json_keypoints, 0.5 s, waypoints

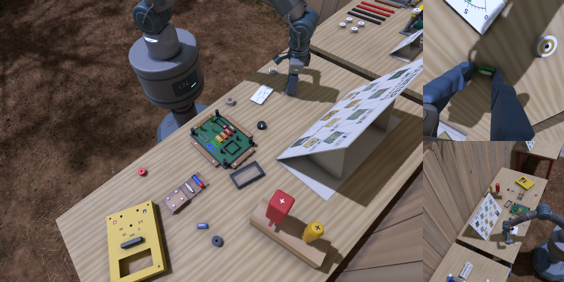R 573 271 14, -3 5 -100, -61 79 6, 41. Base. Camera 969 -352 697, -49 25 -84, 62 78 -13
{"arm": {"points": [576.4, 265.4, 134.1, 591.4, 247.4, 12.6, 554.2, 295.1, 16.0]}, "base": [0.0, 0.0, 0.000]}

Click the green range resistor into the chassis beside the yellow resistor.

{"arm": {"points": [576.1, 265.2, 134.2, 584.1, 256.3, 13.3, 561.0, 285.9, 15.5]}}
